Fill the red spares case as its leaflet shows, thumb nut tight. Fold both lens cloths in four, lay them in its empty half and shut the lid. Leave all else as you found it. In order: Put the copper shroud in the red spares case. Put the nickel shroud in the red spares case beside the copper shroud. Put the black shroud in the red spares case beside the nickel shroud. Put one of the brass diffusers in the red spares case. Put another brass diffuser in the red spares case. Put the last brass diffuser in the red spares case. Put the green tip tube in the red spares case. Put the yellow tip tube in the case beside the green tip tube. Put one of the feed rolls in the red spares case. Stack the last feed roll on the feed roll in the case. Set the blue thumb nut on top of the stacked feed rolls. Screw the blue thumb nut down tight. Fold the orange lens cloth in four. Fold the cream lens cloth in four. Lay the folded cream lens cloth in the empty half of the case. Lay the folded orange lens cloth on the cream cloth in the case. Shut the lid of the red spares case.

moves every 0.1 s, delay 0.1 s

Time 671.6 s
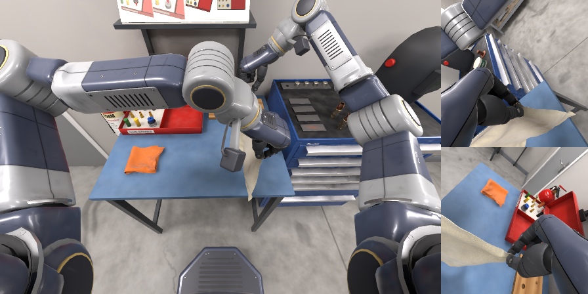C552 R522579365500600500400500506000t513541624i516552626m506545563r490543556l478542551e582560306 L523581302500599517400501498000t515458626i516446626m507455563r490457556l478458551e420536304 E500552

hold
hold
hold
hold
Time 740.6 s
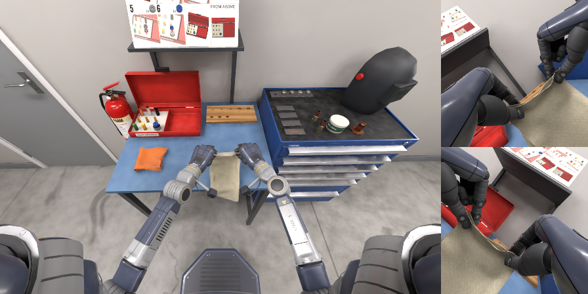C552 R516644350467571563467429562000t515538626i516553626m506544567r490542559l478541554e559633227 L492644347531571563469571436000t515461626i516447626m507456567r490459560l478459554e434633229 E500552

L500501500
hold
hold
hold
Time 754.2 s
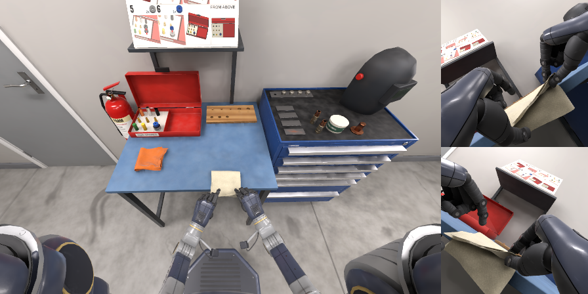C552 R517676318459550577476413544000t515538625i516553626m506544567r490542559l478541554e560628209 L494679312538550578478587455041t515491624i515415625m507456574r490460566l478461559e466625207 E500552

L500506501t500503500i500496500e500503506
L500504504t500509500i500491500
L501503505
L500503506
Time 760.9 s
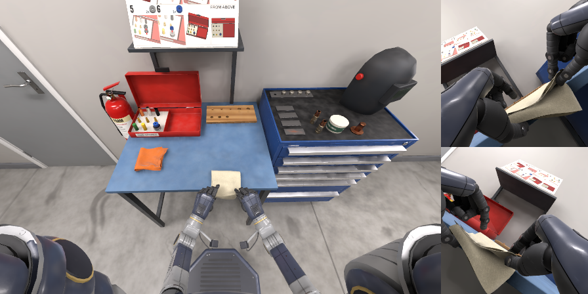C552 R517676318459550577476413544000t515538625i516553626m506544567r490542559l478541554e560628209 L494678319538550578478587455026t515482624i515425626m506457574r490460566l478461559e472625213 E500552

Le506498501
Le512497505
Lm500500499e516496508
Le517496509
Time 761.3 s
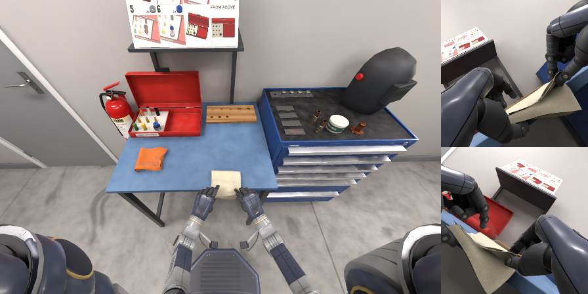C552 R517676318459550577476413544000t515538625i516553626m506544567r490542559l478541554e560628209 L493677318538550578478587455027t515483624i515424626m506456575r490460566l478461559e476624214 E500552

L500500499t500497500i500504500e516496510
L500499498r500500499e513496507
L499498497t500492499i500508499m500500498r500500498l500500499e509496504
L499497497t500501500i500501500m500500501r499500500l501500500e507497502
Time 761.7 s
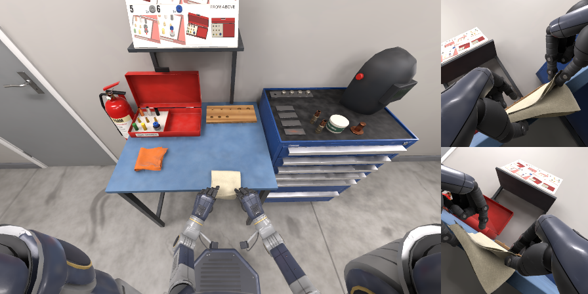C552 R517675318459550577476413544000t515538625i516553626m506544567r490542559l478541554e560628209 L493677318538550578478587455023t515480624i515427626m506457574r490460566l478461559e481622217 E500552

L499497498t500496499i500505499m500500501r499500500e506497502
L499497498t500500501i500499500r500500501l500500501e506497502
L499497497t500497500i500503500e506497503
Lt500500501i500498501e504498502
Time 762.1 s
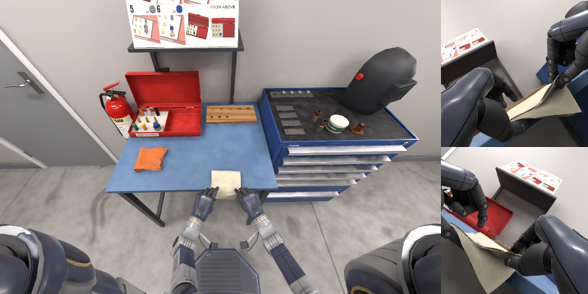C552 R517676318459550576476413544000t515538625i516553626m506544567r490542559l478541554e560628209 L493676317538550578478587455019t515477624i515430625m506457574r490460566l479461559e484620218 E500552

L500499499
Lt500501500
hold
hold
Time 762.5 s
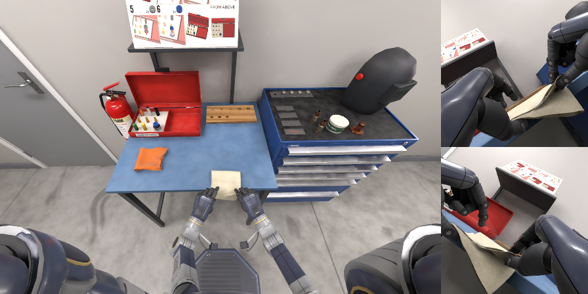C552 R517676318459550577476413544000t515538625i516553626m506544567r490542559l478541554e560628209 L493676317538550578478587455020t515478624i516429626m506457574r490460566l478461560e485620218 E500552

L499500501t500496500i500504500
L499500503i500506499
L499500504t500497500i500503499
L499500504
L499500504
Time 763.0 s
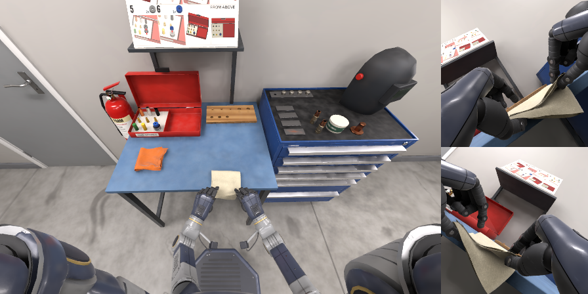C552 R517676318459550577476413544000t515538625i516553626m506544567r490542559l478541554e560628209 L493676318538550578478587455014t515474624i516433625m506457574r490460566l478461560e485621219 E500552

L500500503
L500500503
L499500503
L499500502
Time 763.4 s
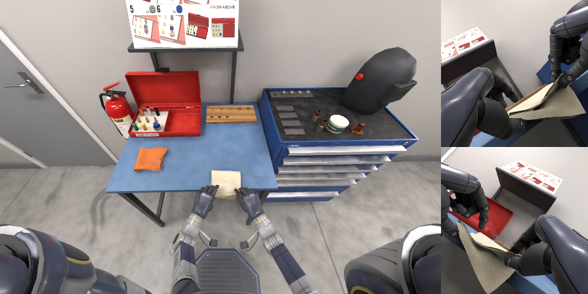C552 R517676318459550577476413544000t515538625i516553626m506544567r490542559l478541554e560628209 L493676320538550578478587455014t515474624i516433625m506457574r490460566l478461560e484621220 E500552

hold
hold
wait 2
L499500499t500496500i500503500
hold
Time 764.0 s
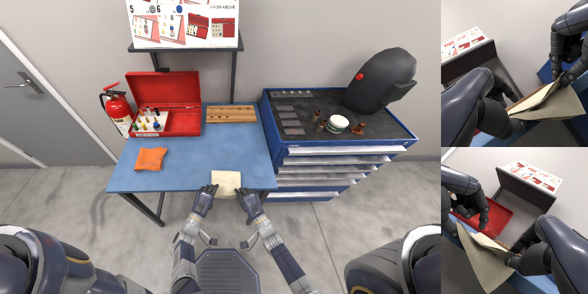C552 R517676318459550577476413544000t515538625i516553626m506544567r490542559l478541554e560628209 L493676320538550578478587455014t515474624i516433625m506457574r490460566l478461560e484621220 E500552

L499501499t500496500
L499501499t500496500i500503500
L499501499t500496500i500503500
L499502499t500496500i500503500
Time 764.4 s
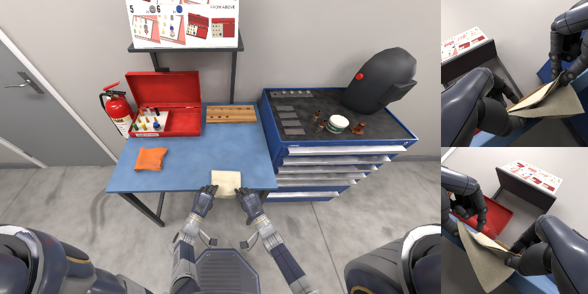C552 R517676318459550577476413544000t515538625i516553626m506544567r490542559l478541554e560628209 L493677320538550578478587455007t515469624i516436625m506457574r490460566l478461560e484622220 E500552

L499502498t500496500i500503500
L499501498t500496500i500504500
L499501498t499495500
L499501498t499495500i500504500
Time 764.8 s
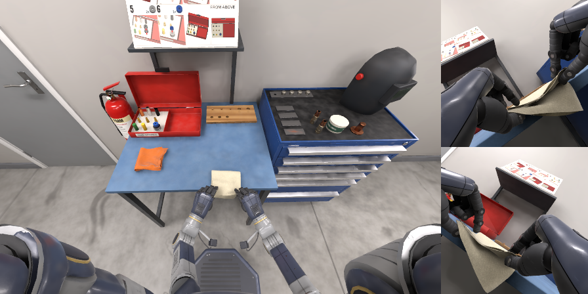C552 R517676318459550577476413544000t515538625i516553626m506544567r490542559l478541554e560628209 L492678320538550578478587455000t515463625i516441625m506457574r490460566l478461560e483622220 E500552

L499501498t499495500i500504500
L499501499t500495500i500504500
L499501499t500494500i500505500
Lt501493500i501506500
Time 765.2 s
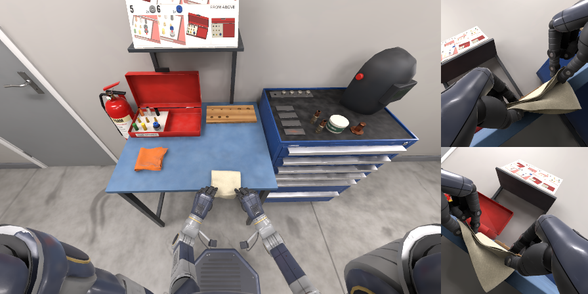C552 R517676318459550577476413544000t515538625i516553626m506544567r490542559l478541554e560628209 L492678319538550578478587455000t515460625i516443626m506457574r490460566l478461560e483622221 E500552

Lt500493499i501507499
Li501509498
Lt501489497
Lt501484495i502513496m500500497r500500497l501500498
Lt502481494i503515495
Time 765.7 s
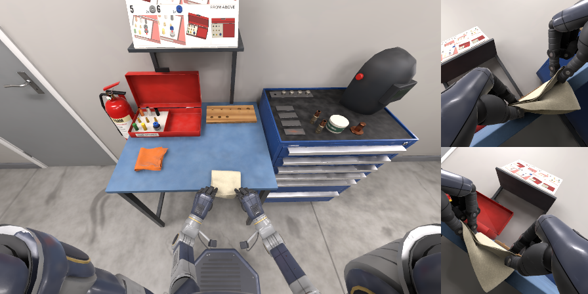C552 R517676318459550577476413544000t515538625i516553626m506544567r490542559l478541554e560628209 L492678319538550578478587455000t515460626i516445627m506457574r490460566l478461560e483622221 E500552

Lm500500497r500500497l501499497
Lm500500497r500500497l501499497
Lm500500497r500500497
Lm500500497r500500497l500500498
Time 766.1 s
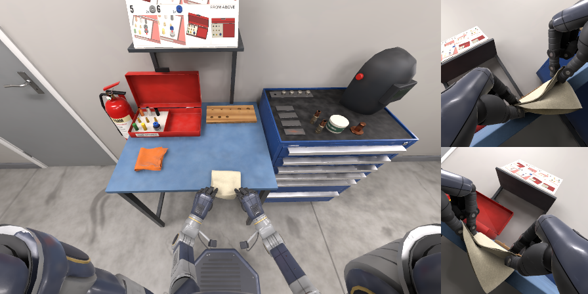C552 R517676318459550577476413544000t515538625i516553626m506544567r490542559l478541554e560628209 L492678319538550578478587455000t516461626i518446626m506456571r490460563l479460556e483622221 E500552

Lm500500497r500500497l500500498
Lm500500497l500500498
Lm500500497r500499497l500499498
Lm500500497l500499498
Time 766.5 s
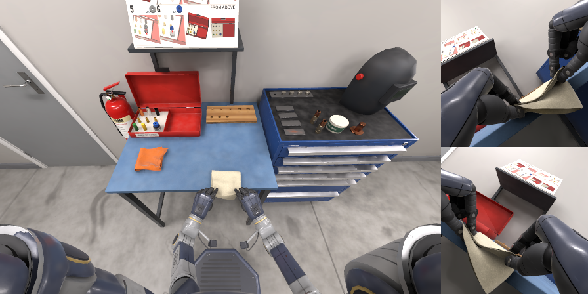C552 R517676318459550577476413544000t515538625i516553626m506544567r490542559l478541554e560628209 L492678319538550578478587455000t516461626i518446626m506456567r490460559l479460554e483622221 E500552

R499499500t500506498i501496499m500500502r500500502l501500501 Lm500499498
R499498500t500500499i500503500m500500505l501498503 Lm500499498r500499499l500499499
R498497500t500496499i499510501m500500506r500497504l500499503 Ll500499499
R498498499t500500499i500503499m500500505r500498504 Lr499499499
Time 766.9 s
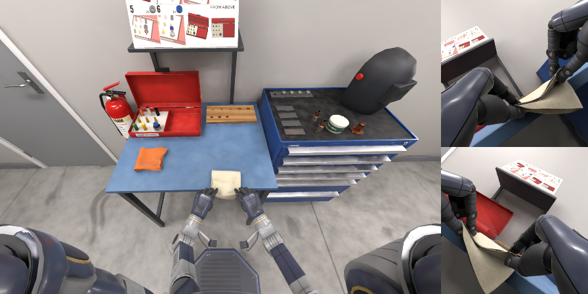C552 R517675318459550577476413544000t515538625i517553626m506544569r490542561l479540555e560628209 L492678319538550578478587455000t516461626i518446626m506456563r490459557l478459552e483622221 E500552

R499498497t499492499i498511499l500500502 Lr499499499
R499498495t499490500i498514500r500500502 Lr500498499
R499498495i499510500r500501502l500500502
R500498495t500495500 Lr500499500
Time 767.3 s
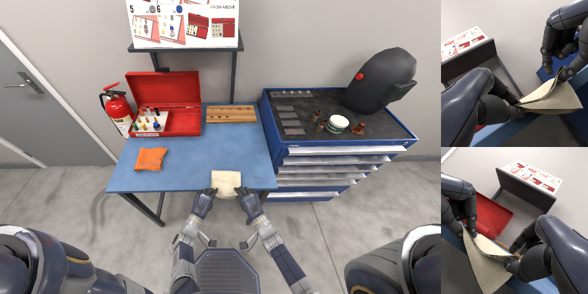C552 R516675317459550576476413544007t515531624i515563626m506544574r490540565l478539558e560627208 L492678319538550578478587455000t516461626i518446626m506455563r490458556l478458551e483622221 E500552

R500498494l501500501
R499498494t501498500i500502499
R498500494t501491500i500509500
R498502493t500492500
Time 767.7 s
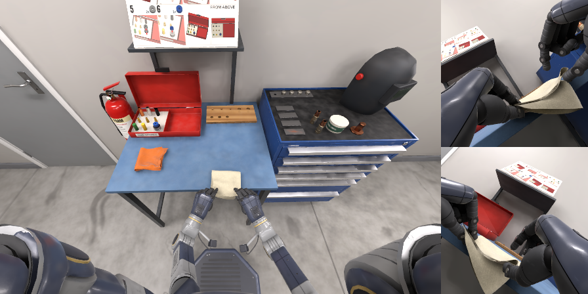C552 R516674315459550576476413544014t515526624i515567625m506544574r490540566l479539559e560627206 L492678319538550578478587455000t516461626i518446626m506455563r490457556l478458551e483622221 E500552

R498503493t500494500
R498502493
R498502493
R498503493t500497500i500503500
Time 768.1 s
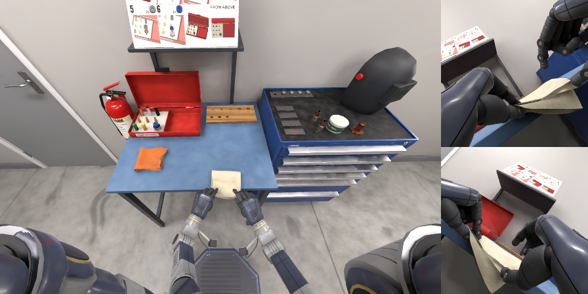C552 R515675312459550577476413544026t515519624i515575626m506544574r490540566l479539559e560626205 L492678319538550578478587455000t516461626i518446626m506455563r490457556l478458551e483622221 E500552

R497504495t500490500i500510500
R497506498
R497507499
R497506499
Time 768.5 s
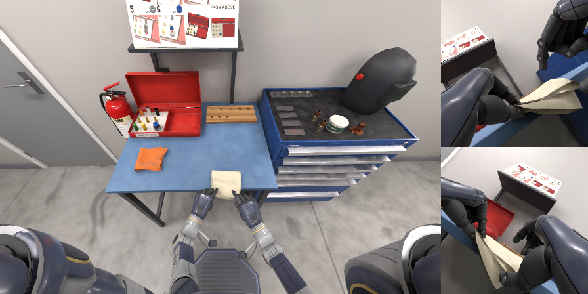C552 R514677310459550577476413544037t515511624i515583626m506544574r490540566l479539559e560626205 L492678319538550578478587455000t516461626i518446626m506455563r490457556l478458551e483622221 E500552

R498506499
R498507499
R497507499
R497506500t500496500i500504500
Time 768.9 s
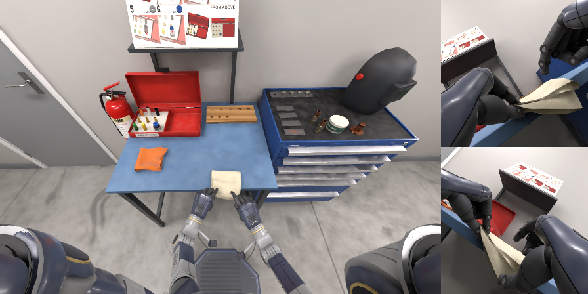C552 R513680310459550577476413544041t515509624i515585626m506544574r490540566l479539559e559627208 L492678319538550578478587455000t516461626i518446626m506455563r490457556l478458551e483622221 E500552

R497505502t500487500i500512500 Li501514495
R496504504t500487500i500512500
R496504505
R496503506 Lt501480494
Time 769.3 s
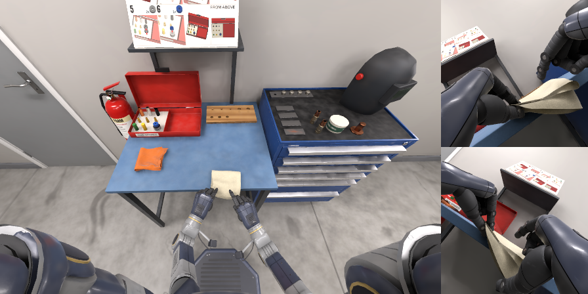C552 R512682311459550577476413544057t515498624i515596626m506544574r490540566l479539559e558628209 L492678319538550578478587455000t515461626i517446626m506455563r490457556l478458551e483622221 E500552

R496503506
R497503506
R497504505
R497503505
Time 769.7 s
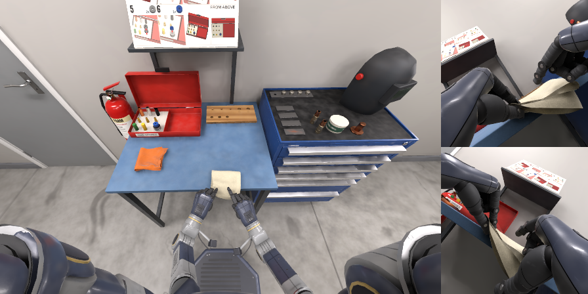C552 R511684314459550577476413544061t515495624i515598626m506544574r490540566l479539559e557629213 L492678319538550578478587455000t515461626i517446626m506455563r490457556l478458551e483622221 E500552

R498501503
hold
R499500499
hold
Rt500496500i500505499
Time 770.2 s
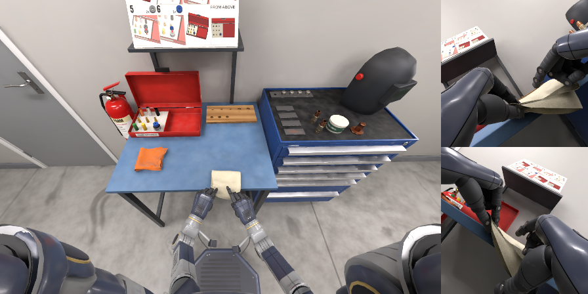C552 R510685315459550576476413544061t515495624i515598626m506544574r490540566l479539559e557630214 L492678319538550578478587455000t515461626i517446626m506455563r490457556l478458551e483622221 E500552

R500499502t500495499i500506498
R500499504
R499499505
R499499505t500499500i500503499
R500498505
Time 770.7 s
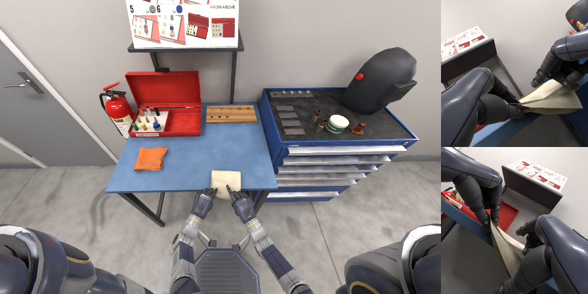C552 R510685317459550577476413544067t515490623i515600625m506544574r490540566l479539559e557631215 L492678319538550578478587455000t515461626i517446626m506455563r490457556l478458551e483622221 E500552

R500498505
R499498505
R499499505
R500499505
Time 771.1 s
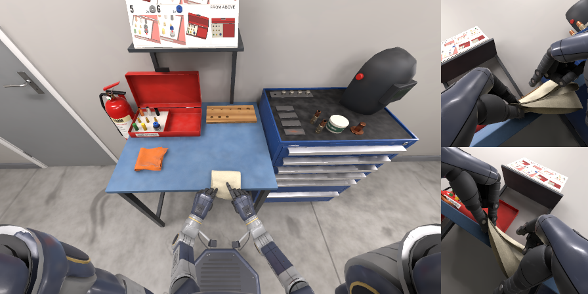C552 R510684320459550576476413544068t515490624i515602625m506544574r490540566l479539559e556631217 L492678319538550578478587455000t515461626i517446626m506455563r490457556l478458551e483622221 E500552

R500499505
R500499505
R500499505
R500499505
